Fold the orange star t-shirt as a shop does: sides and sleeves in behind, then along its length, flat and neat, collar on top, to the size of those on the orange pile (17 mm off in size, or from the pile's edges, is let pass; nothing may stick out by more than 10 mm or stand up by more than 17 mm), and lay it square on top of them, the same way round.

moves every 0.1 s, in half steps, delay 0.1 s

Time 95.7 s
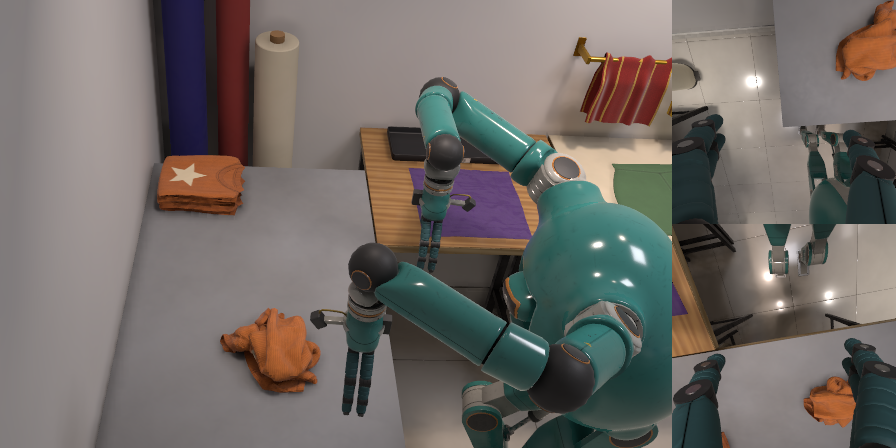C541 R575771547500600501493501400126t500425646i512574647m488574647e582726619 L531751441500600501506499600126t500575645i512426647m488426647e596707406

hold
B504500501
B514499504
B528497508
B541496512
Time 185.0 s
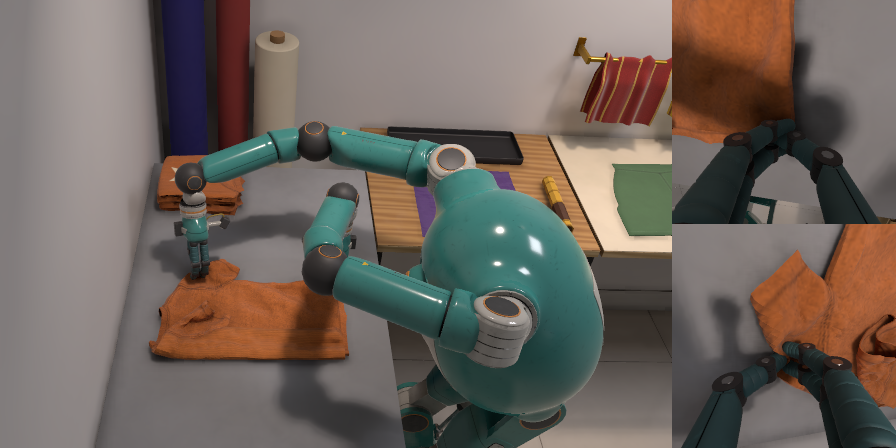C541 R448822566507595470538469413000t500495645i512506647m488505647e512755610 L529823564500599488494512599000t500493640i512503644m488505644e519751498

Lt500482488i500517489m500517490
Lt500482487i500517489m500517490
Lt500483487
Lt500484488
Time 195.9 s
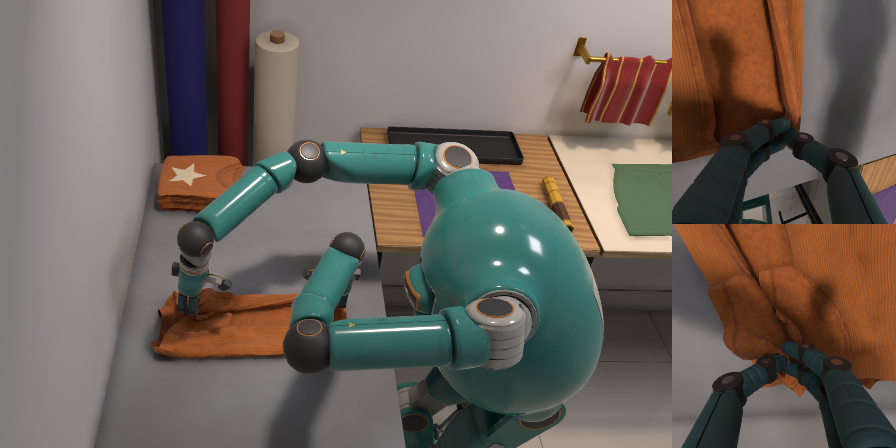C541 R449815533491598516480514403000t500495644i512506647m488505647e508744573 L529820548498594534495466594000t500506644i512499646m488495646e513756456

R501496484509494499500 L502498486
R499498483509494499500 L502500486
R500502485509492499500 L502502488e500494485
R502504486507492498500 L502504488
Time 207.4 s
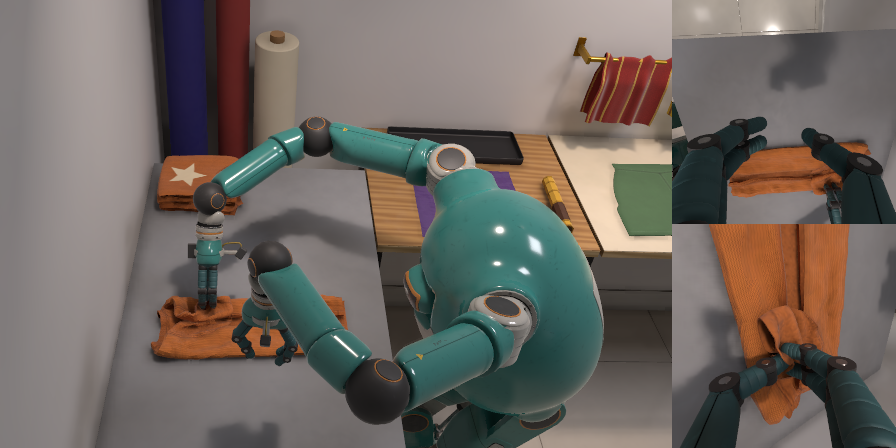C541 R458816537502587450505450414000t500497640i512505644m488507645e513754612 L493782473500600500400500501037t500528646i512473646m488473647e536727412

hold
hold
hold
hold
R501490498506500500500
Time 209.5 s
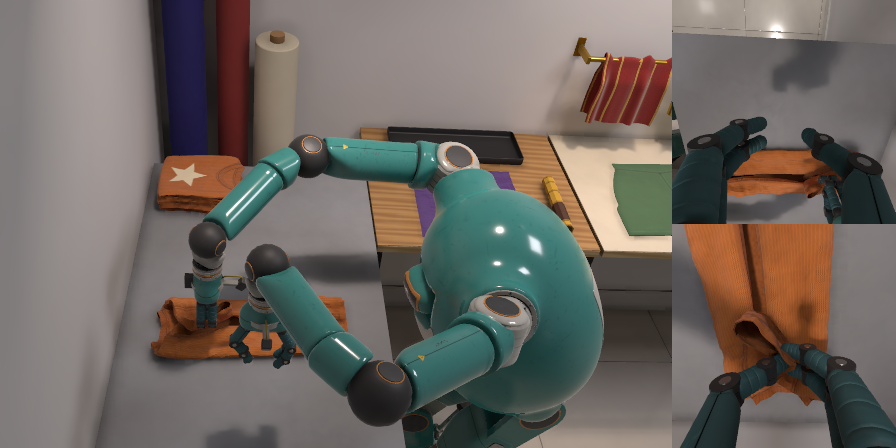C541 R460810519497600506506506400000t500498640i512505644m488507645e508740573 L492782471500600500400500495037t500528646i512473646m488473647e537727411

R503518484518500503500
R502520488514500502500
R502518492510500501500
R501512498506500500500
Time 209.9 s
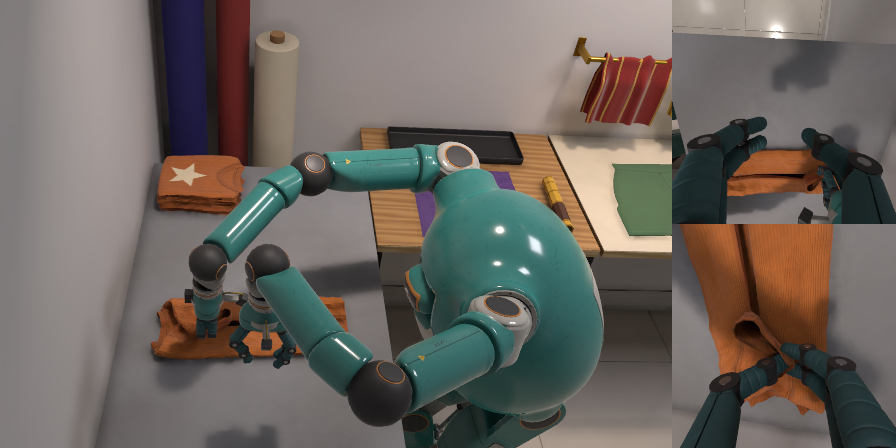C541 R460814516495598518505519402000t500498640i512504644m488507645e510743562 L492782471500600500400500495037t500528646i512473646m488473647e537727411

R500504500
hold
hold
R501498496498500499500t500518489m500480490
R502498494496500499500t500510494i500491495m500488493
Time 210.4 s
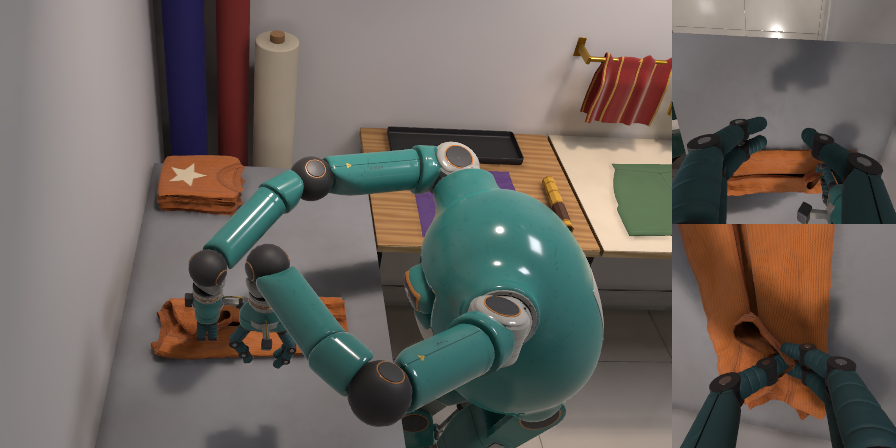C541 R460815516495598520505521402000t500498640i512504644m488507645e511745559 L492782471500600500400500495037t500528646i512473646m488473647e537727411

R502500492496500499500t500492502i500506500m500503499
R504500493496500499500t500480505i500517503m500514502
R504500493496500499500t500477506i500519503m500516502
R504498493494500500500
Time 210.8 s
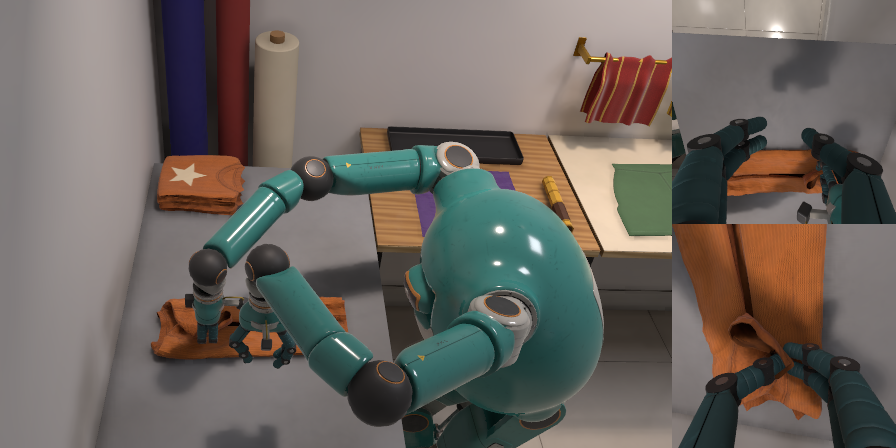C541 R461814514496598518506518402003t500491642i512510644m488511645e510745560 L492782471500600500400500495037t500528646i512473646m488473647e537727411

R505500491t500494501i500506501m500506501
R504500493496500499500i500501500m500501500e500494500
R505500489496500499500
R508498488496500499500
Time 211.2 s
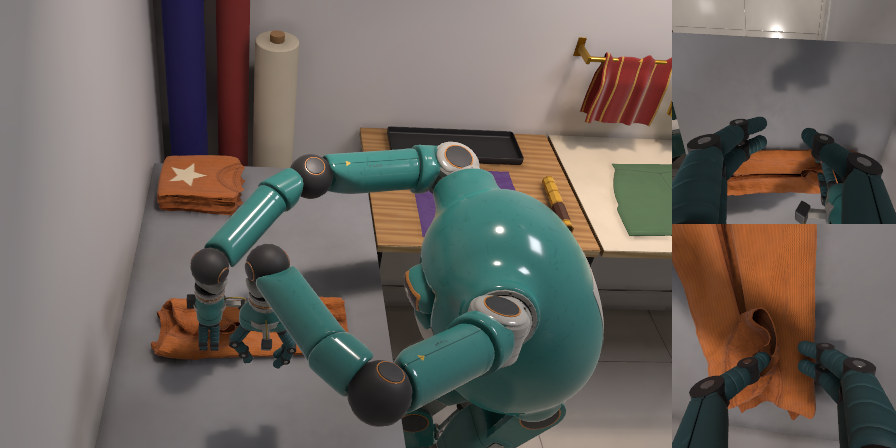C541 R462814512496599514506514401030t500476646i512523647m488523647e510744561 L492783471500600500400500495037t500528646i512473646m488473647e537727411

R510500486
R509500486498500499500
R509500486496500499500
R509500486
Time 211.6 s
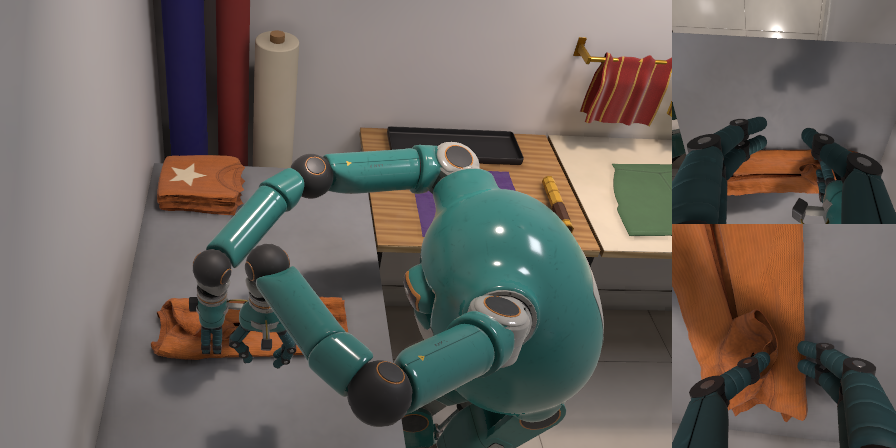C541 R463814510497599512506512401030t500476645i512523646m488523647e510743560 L492782471500600500400500495037t500528646i512473646m488473647e537727411

R508502488498502499500
R509500486498500499500
R509500486496500499500
R509500486496500499500
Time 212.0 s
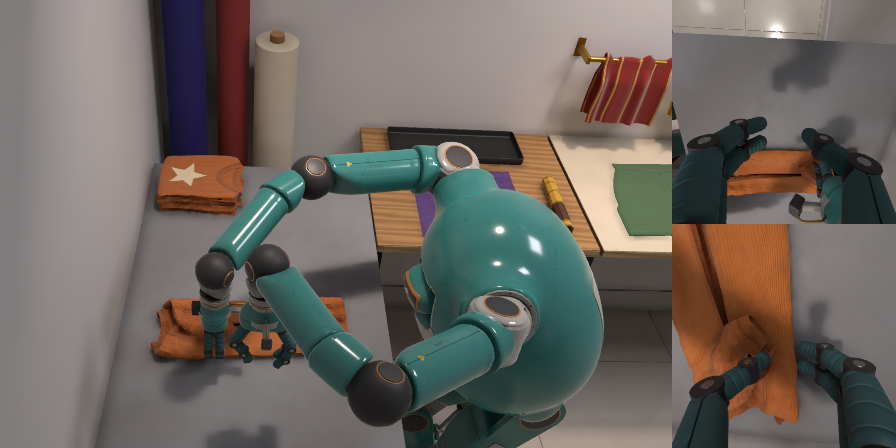C541 R465814506498599510505510401030t500476645i512523646m488523647e511744559 L492782471500600500400500495037t500528646i512473646m488473647e537727411

R507496485496500499500
R506492481496500499500
R506490481496500499500
R508486481496500499500
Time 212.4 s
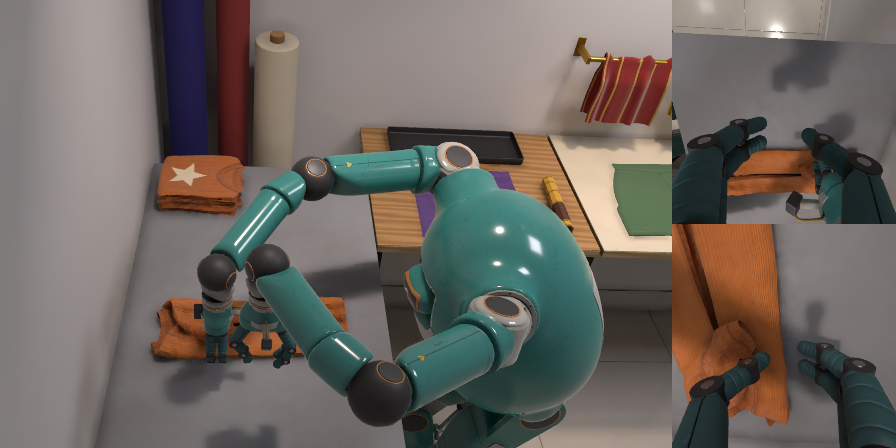C541 R467813503498600507505507400030t500476645i512523646m488523647e511744558 L492782471500600500400500495037t500528646i512473646m488473647e537727411

R504470493494500500500
R500454506494500500500e497466524
R496444513492500498500e498462527 Le503492503
R497448516494498498500
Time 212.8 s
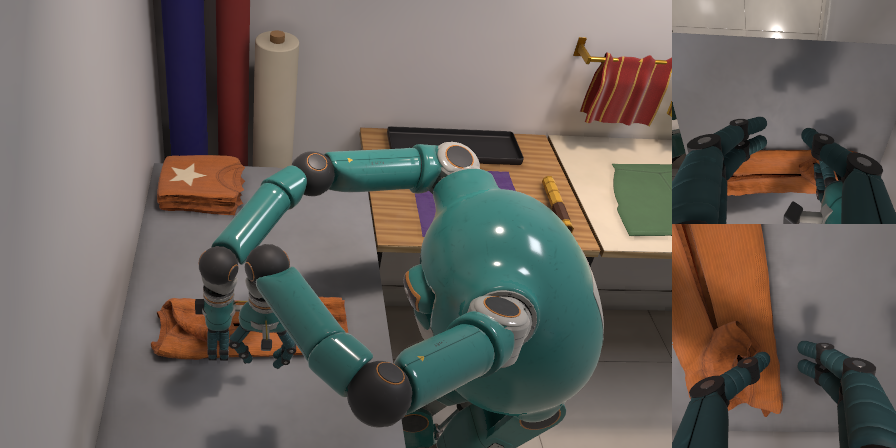C541 R468807501499600503505503400030t500476645i512523646m488523647e511740560 L492783471500600500400500495037t500528646i512473646m488473647e537727411

R498462529496488499500
R495476544500476500500
R492484552501472502500 L498500499
R492484552501470502500
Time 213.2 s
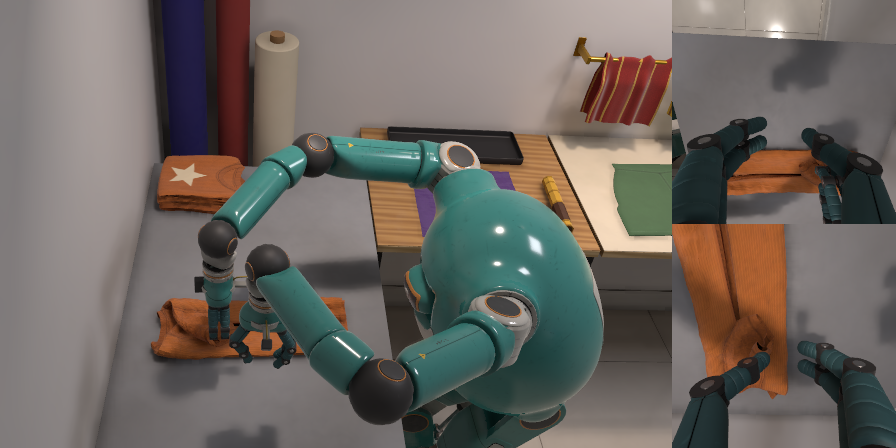C541 R467799507499600500515500401030t500476645i512523646m488523647e510734568 L492782471500600500400500495037t500528646i512473646m488473647e537726411

R495484551500470500500 L500500500
R495484551500472500500
R492484552501472502500e502484547
R492484552501470502500e504482543
